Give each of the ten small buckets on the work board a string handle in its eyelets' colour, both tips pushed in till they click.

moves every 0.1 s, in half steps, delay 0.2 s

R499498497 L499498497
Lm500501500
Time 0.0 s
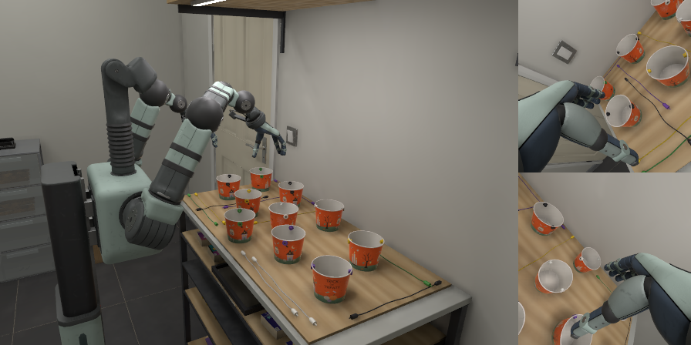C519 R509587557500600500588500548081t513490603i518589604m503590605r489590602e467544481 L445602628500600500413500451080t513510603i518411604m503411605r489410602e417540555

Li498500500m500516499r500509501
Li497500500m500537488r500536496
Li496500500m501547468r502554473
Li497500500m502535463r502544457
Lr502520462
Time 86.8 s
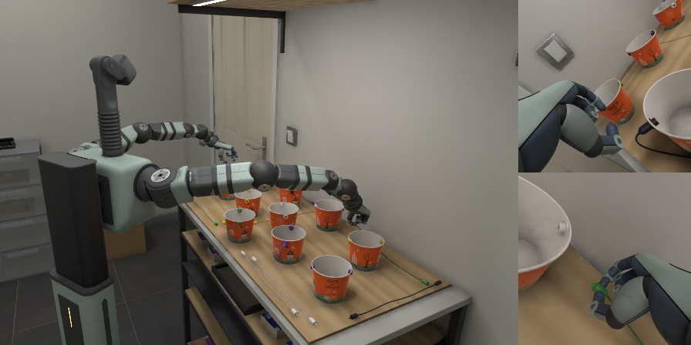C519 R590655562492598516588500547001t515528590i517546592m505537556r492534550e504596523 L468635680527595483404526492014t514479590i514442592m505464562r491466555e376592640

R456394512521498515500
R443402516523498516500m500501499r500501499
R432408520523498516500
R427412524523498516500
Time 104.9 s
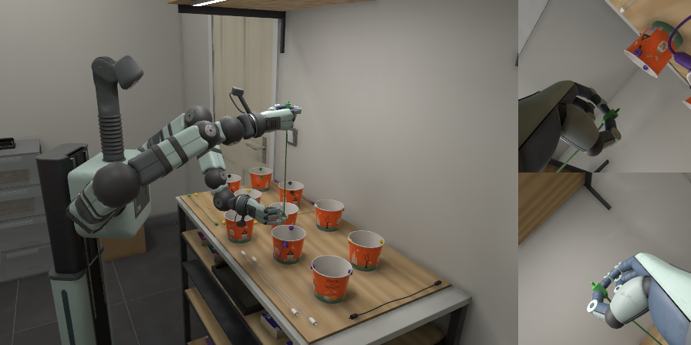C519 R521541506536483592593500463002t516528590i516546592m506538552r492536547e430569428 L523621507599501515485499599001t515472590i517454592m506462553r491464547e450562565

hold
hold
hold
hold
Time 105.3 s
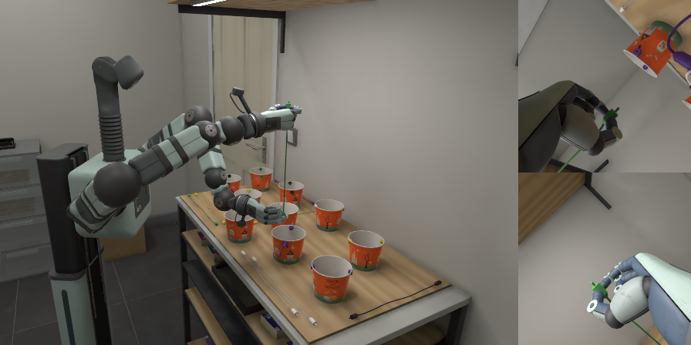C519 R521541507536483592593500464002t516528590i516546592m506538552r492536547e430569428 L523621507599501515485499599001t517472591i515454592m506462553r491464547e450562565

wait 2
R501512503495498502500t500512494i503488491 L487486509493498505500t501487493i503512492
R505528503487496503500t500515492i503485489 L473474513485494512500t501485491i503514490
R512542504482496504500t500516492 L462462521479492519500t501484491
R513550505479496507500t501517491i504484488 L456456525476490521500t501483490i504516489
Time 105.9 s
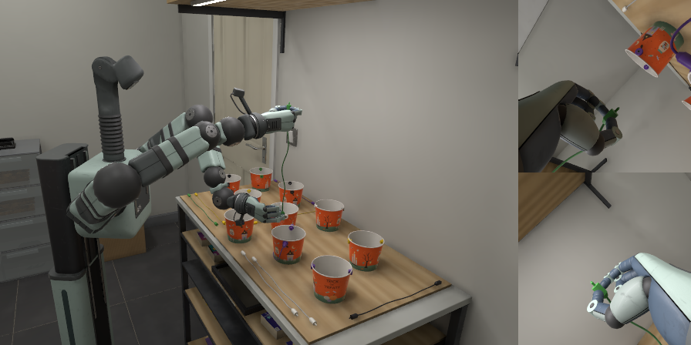C519 R522543507535486592593500464002t516528590i516546592m506538552r492536547e430570428 L521619508599504516484502599001t517472591i515454592m506462553r491464547e450561567

R513556506476494508500 L456450529473488522500
R510558507474492507500 L459452533472488524500
R507562508475492505500 L461456537474488525500
R505564512475492505500 L464460540476486526500
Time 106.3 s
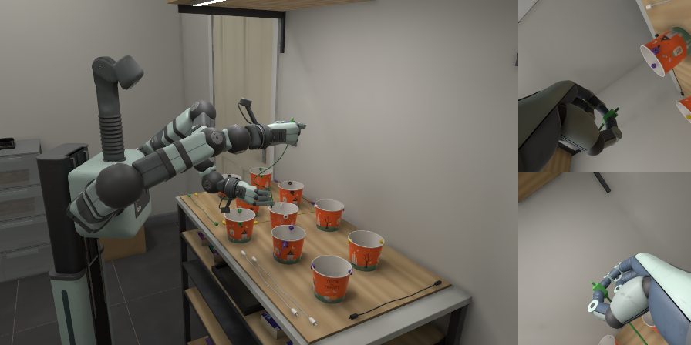C519 R525554507532502595595499468001t516528590i516546592m506538552r492536547e431570428 L513611513595523521475516595001t517472590i516454592m506462553r491464547e451559579

R502566514475492505500 L469464545476484526500
R500566518475492505500 L474466547477484524500
R496568521473492504500 L478472549478484525500
R493570523472492506500 L480476553479484528500
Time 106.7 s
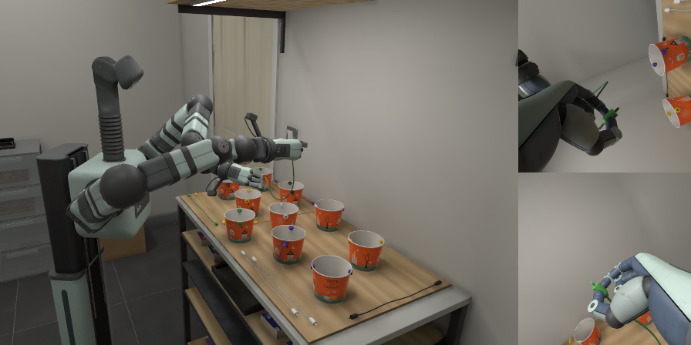C519 R526569509526520594596498474001t516528590i516546592m506538552r492536547e433571429 L506604522586544524461527588001t517472590i516454592m506462553r491464547e448555588

R490568524472490506500 L481480555479482528500
R487568527475490505500 L485484557479482528500
R481570529475490505500 L488490559482482527500e478494549
R477570529473490504500e517502515 L493494559484482528500e476494548
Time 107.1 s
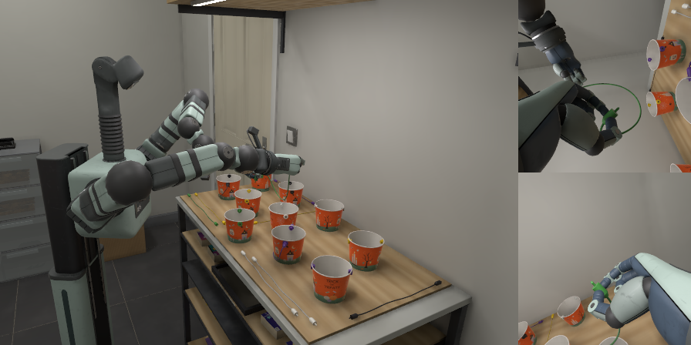C519 R525584514519540590598497481001t516528590i516546592m506538552r492536547e435570432 L502600533573564525445531578001t517472590i516454592m506462553r491464547e443552598

R474566529474490503500 L493498559484480528500
R470564532474492503500 L495504560486480529500
R466562532474492503500 L495508560486480529500
R463560533474492503500 L495512560486478529500
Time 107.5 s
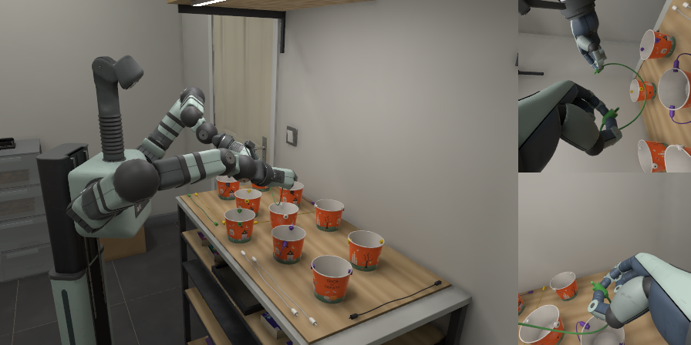C519 R520600519511556582599497488001t516528590i516546592m506538552r492536547e438570435 L500600545555580525429528565001t517472590i516454592m506462553r491464547e438551609

R460556531474492503500t500516492i504483488 L493516559487478529500e487506531
R459552529476492504500 L490520555488478528500e485504526
R454548529477492502500 L489524553488478528500
R453544528477492502500 L486528549488478528500
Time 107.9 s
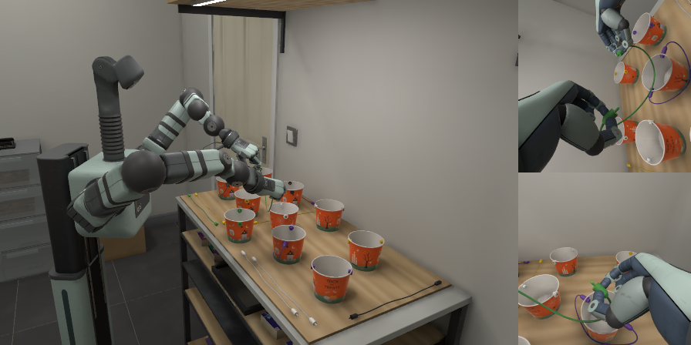C519 R513613526506571570600497495001t515528591i516546592m506538552r492536547e440566440 L498603558532592523415517551001t517472590i516454592m506462553r491464547e435553617

R452540525477494502500 L484530546489478530500e495510520
R452538525477494502500 L480532544490478529500e489504517
R449534521477494502500 L478532540488478528500e493508519
R447528520477496502500 L472534538488476528500e497512519
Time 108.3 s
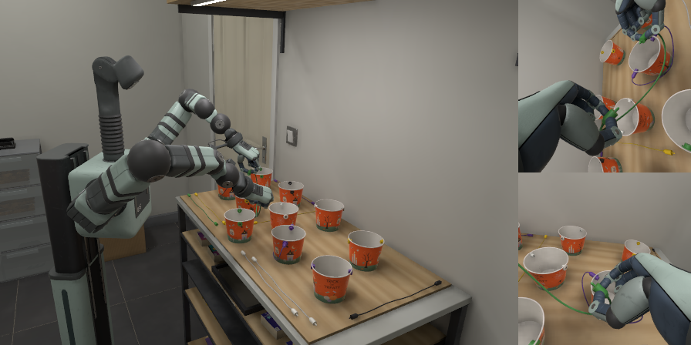C519 R503623531501582558600498500001t514528591i515546592m506538552r492536547e441562446 L494610567509598518406502535001t517472590i516454592m506462553r491464547e433555622

R446524518478496500500 L470536534488476528500e494508517
R445522515478496500500 L465536529488478528500e492506516
R445518512478498500500 L461536525488478528500
R445516511478498500500 L458536521488476528500
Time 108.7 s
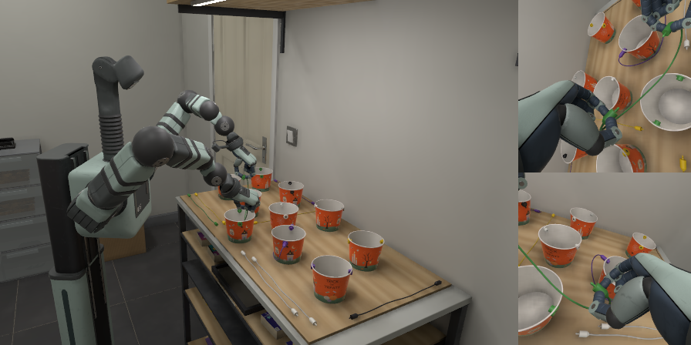C519 R492629535499590543600499504001t514528591i515546592m506538552r492536547e441557456 L488618575486599509403485520001t517472590i516454592m506462553r491464547e431556627

R446512509478498500500 L454538520488476528500
R447508507478500500500 L449538517487476525500
R447504503479500501500 L445538512487476525500
R450500502480500499500 L445536508487478525500
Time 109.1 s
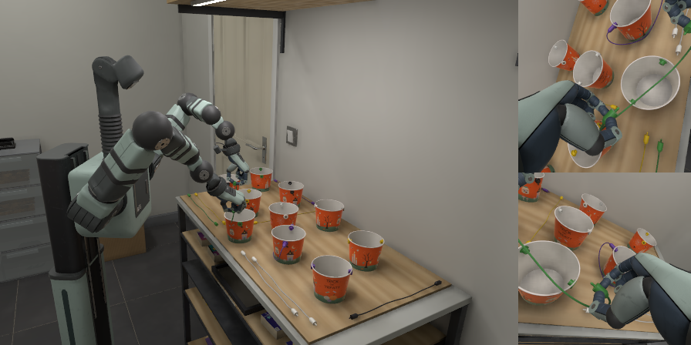C519 R481633537499596528600500505001t514528591i515546592m506538552r492536547e439550467 L479626579466594496406467505001t517472590i516454592m506462553r491464547e430560632

R458500499483500498500 L453528503489482521500
R468500497487500500500 L463522502492486516500
R481500497 L479512501
L492504498499498502500
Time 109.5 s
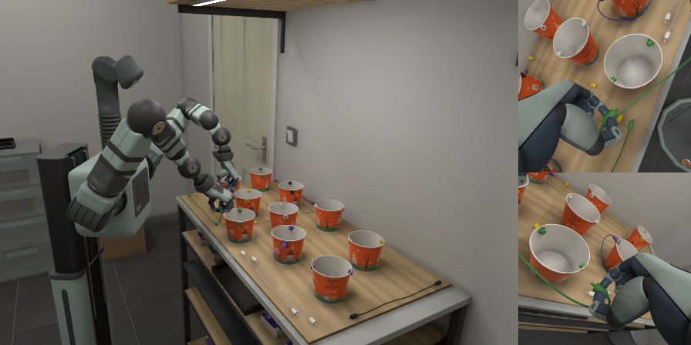C519 R472634537500599515600500505001t514528591i515546592m506538552r492536547e433545477 L468632581453587482413452495001t517472590i516454592m506462553r491464547e428565638

hold
hold
hold
hold
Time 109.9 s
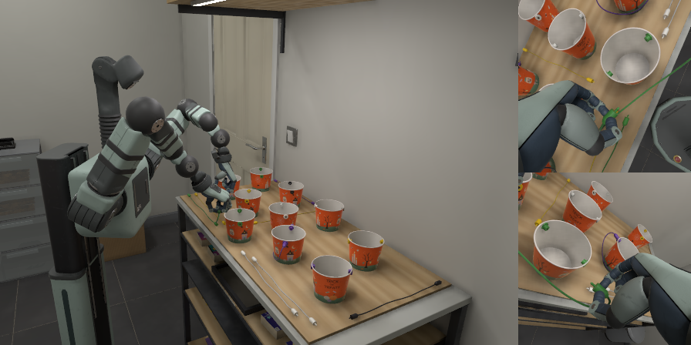C519 R471634537499599513600500505001t514528591i515546592m506538552r492536547e432544479 L466634581452585480414450494001t517472590i516454592m506462553r491464547e428567639

R497498496 L497496496
R498498495 L498496495
L498498495
hold
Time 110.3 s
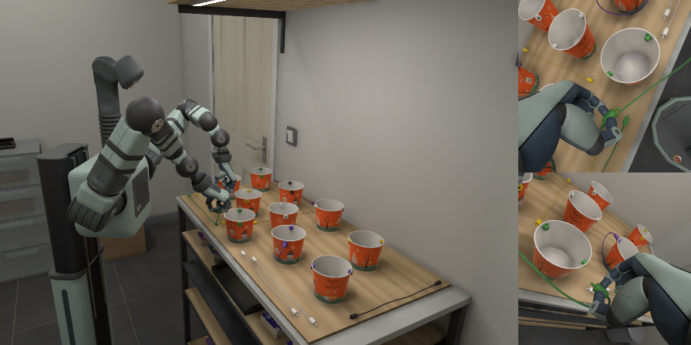C519 R471634537499599513600500505001t514528591i515546592m506538552r492536547e432544478 L466633581452585480414450494001t517472590i516454592m506462553r491464547e428567639

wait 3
L497498496
hold
R503508499501502498500 L504508497
R512524499503504499500 L513528500498498499500
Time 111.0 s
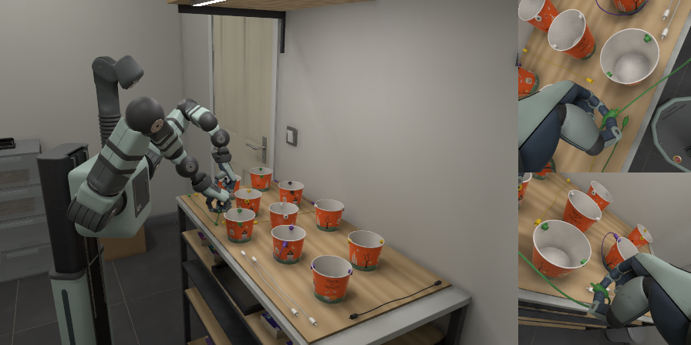C519 R471634536499599513600500505001t514528591i515546592m506538552r492536547e432544478 L466633580452585480414450494001t517472590i516454592m506462553r491464547e428566639

R524542501504506500500e541530512 L526546502
R536552505507506499500 L538556504496498500500
R545552505507506499500 L547556501
R547542504 L549546500
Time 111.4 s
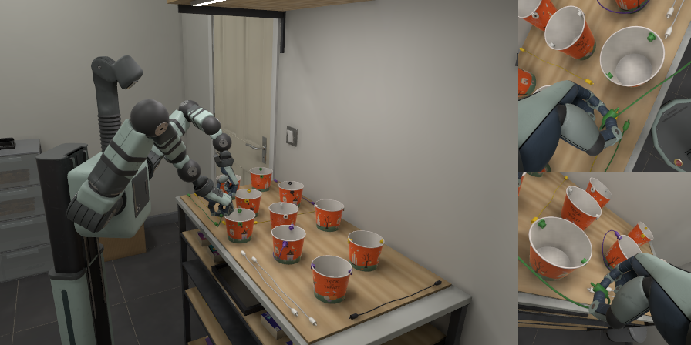C519 R473638537500599515600500502001t514528591i515546592m506538552r492536547e436547480 L469639580452585479414450494001t517472590i516454592m506462553r491464547e431569639

R545530505 L547532497499500497500
R538520505 L538520495
R526510506 L526510493
R513504502
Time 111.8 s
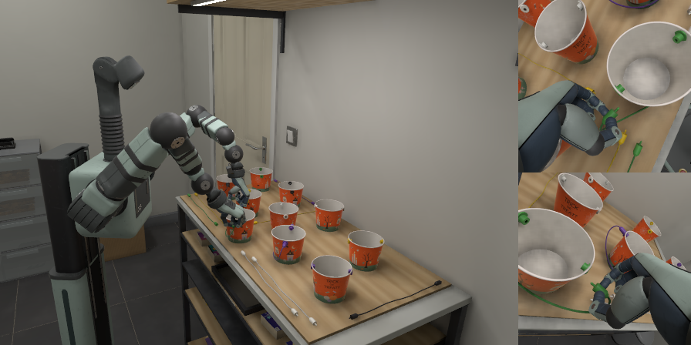C519 R484648538500598518600500500001t514528591i515546592m506538552r492536547e445554483 L480649581452585477414450494001t517472590i516454592m506462553r491464547e438573636

L501498498
hold
hold
hold
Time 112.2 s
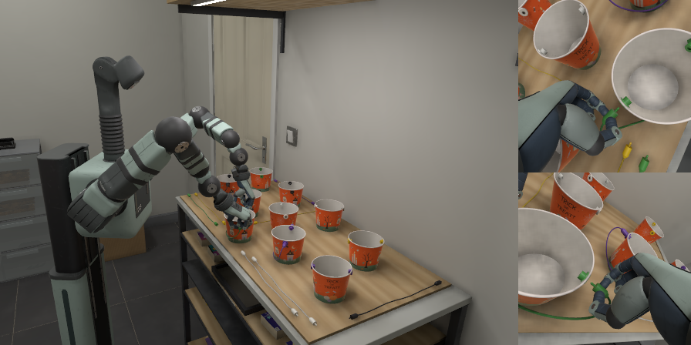C519 R488650539500598518600500500001t514528591i515546592m506538552r492536547e447557483 L484650580453585477413450494001t517472590i516454592m506462553r491464547e440573634

Ri504483486
hold
R497498501 L497498496
R496496504500502500500 L499498493502500501500
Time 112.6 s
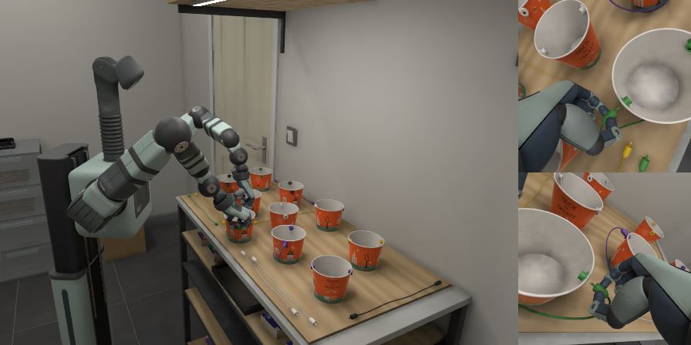C519 R488649539500598518600500500001t514528591i516546592m506538552r492536547e447557483 L484650580453585477413450494001t517472590i516454592m506462553r491464547e440573635

R496496507 L498496490
R497496505 L498498490
R497498505 L498498490
R498498508 L499498488e510506494
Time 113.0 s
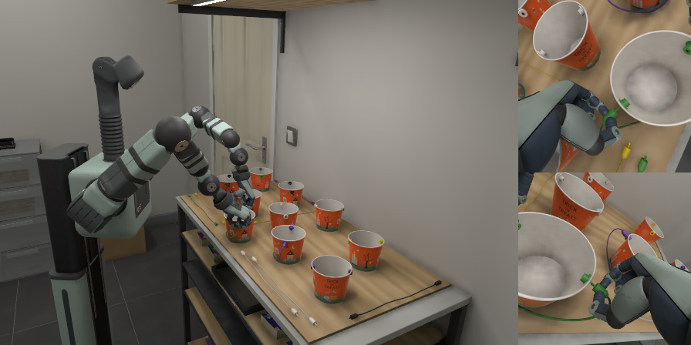C519 R488649540500598518600500499001t514528591i516546592m506538552r492536547e446556485 L484650579452585477414450494001t517472590i516454592m506462553r491464547e441573633

R497500510 L498498486
hold
hold
hold
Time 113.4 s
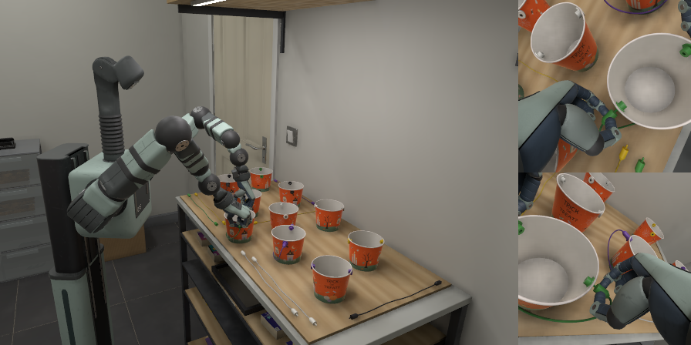C519 R488649541501598517600500499001t513528591i516546592m506538552r492536547e446557486 L484650578452585478414450493001t516472590i515454592m506462553r491464547e442573633

hold
R497498505500500513500 L497498492501500485500
R498500508499502524500 L497498492502500474500
R496498507501502507500 L498498490499500493500
R494498508503500481500 L499500488497500519500
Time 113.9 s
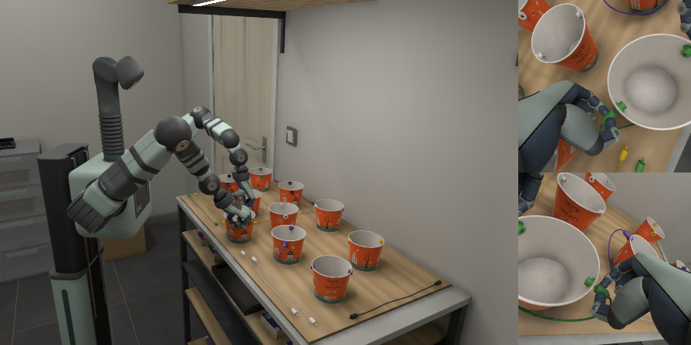C519 R488649542497599517600503498001t512528591i516546592m506538552r492536547e447557486 L484650578455587478412453493001t516472590i515454592m506462553r491464547e441573633

R494498508503500468500t505516492 L501500489497502532500
R496498509503500468500 L501500489498502530500
R497498510502498492500 L499498488501500507500
R496500512500498518500 L496498489501500480500
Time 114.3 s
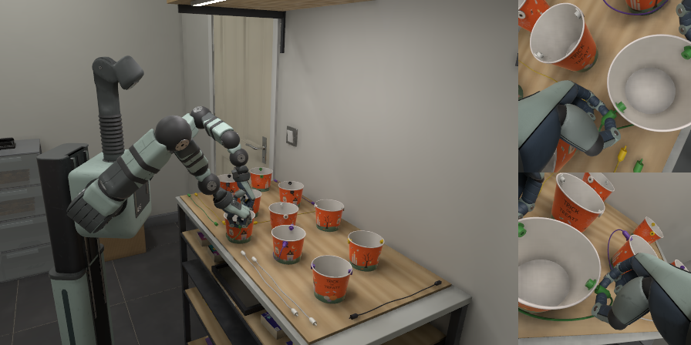C519 R488649542504598517600497497001t511528590i516546592m506538552r492536547e446556488 L484650577450583477415447493001t515472590i515454592m506462553r491464547e443573632

R497500510499500533500 L495496488501502467500
R496498507500500531500t508515492 L495496488502502470500
R496498507503500508500 L498498490500500491500
R495498506504498484500 L500498491499500515500
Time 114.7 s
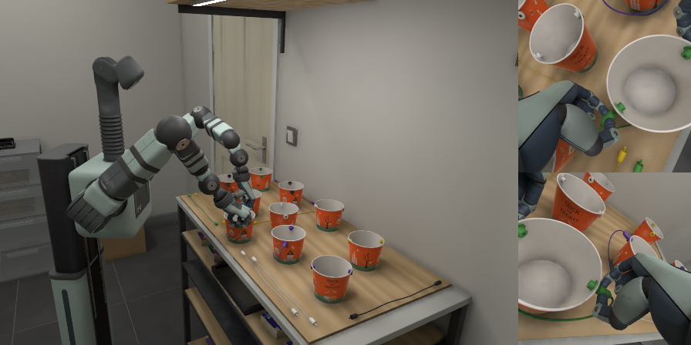C519 R488649542498599516600503497000t510529590i516546592m506538552r492536547e446557488 L484650577455587478412453493001t514471590i515454592m506462553r491464547e441573633

R494498508502498483500 L500498491498502517500
hold
hold
Rt508516493
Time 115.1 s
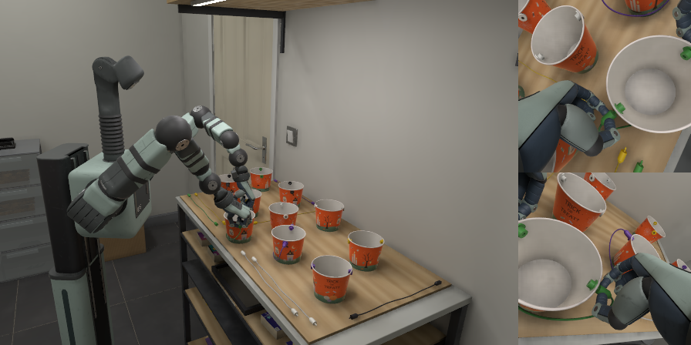C519 R488649542500599517600501497001t511529590i516546592m506538552r492536547e446557488 L484650577453585478413451493001t514471590i515453592m506462553r491464547e442572632

R496498509502500496500 L498498490501500503500
R494498508501502485500 L498498490499500515500
R494498508499506470500 L498500490500502527500
R494498508500508464500 L500500491499502533500
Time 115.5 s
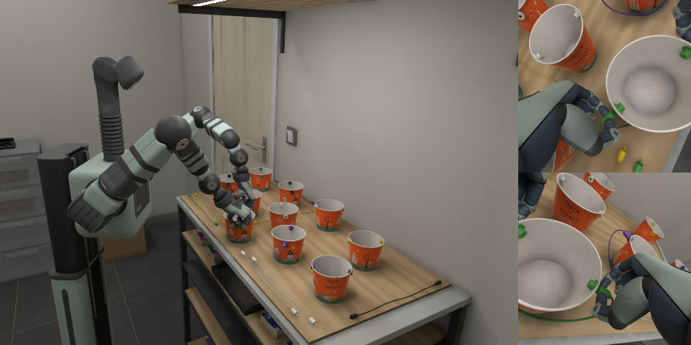C519 R488649543501599517600499497001t511529590i516546592m506538552r492536547e446556488 L484650577452585477414450493001t514471590i515454592m506462553r491464547e442572632

R494498508500508469500e487510570 L500500491498502535500
R494498508499506493500 L500500491497502537500
R496500507500502518500t508516492 L499500488499502533500e537512454
R499500506502500532500 L499498488501502507500
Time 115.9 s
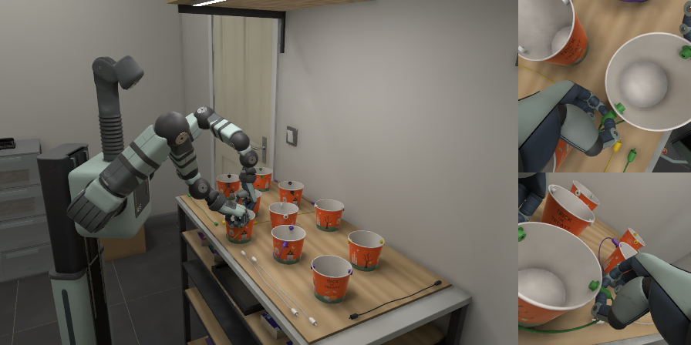C519 R488649543521597516598480492001t511529590i516546592m506538552r492536547e443556500 L484650577437574477425434494001t514471590i515454592m506462553r491464547e448572625

R498500508500500536500 L497496487501502480500
R495498511499500538500 L496496491501500467500
R494498513499498533500 L495496493501500462500t506483491i504517488
R496498509503498508500 L497496492501500462500
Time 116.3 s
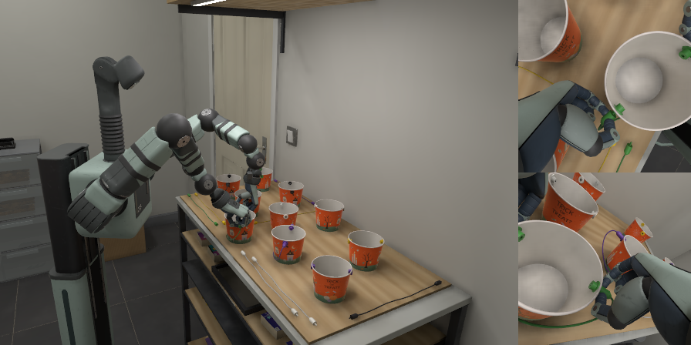C519 R488649543506599514599495490001t511528590i516546592m506538552r492536547e445556494 L484650576430567477432427494001t514471590i515453592m506462553r491464547e450573623

R496498507504498484500 L497494487502502465500
R494498508502498483500t509516492 L497496487500502478500
R496498509
L500498491499500497500
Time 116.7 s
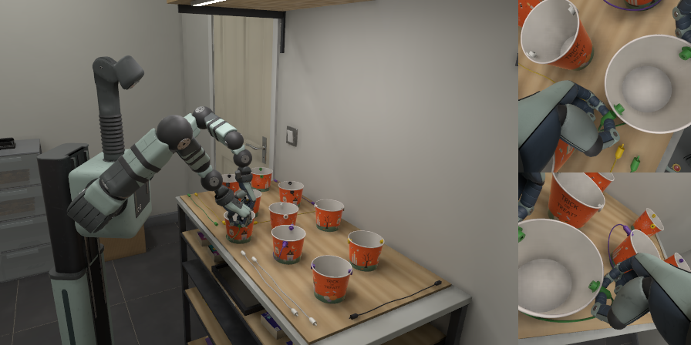C519 R487649543496599514599505490001t511529590i516546592m506538552r492536547e446557491 L484651576447582478417444493001t514471590i515454592m506462553r491464547e444572630

R498500508503500499500
hold
L496496489
R494498508502500496500 L496496489500502500500
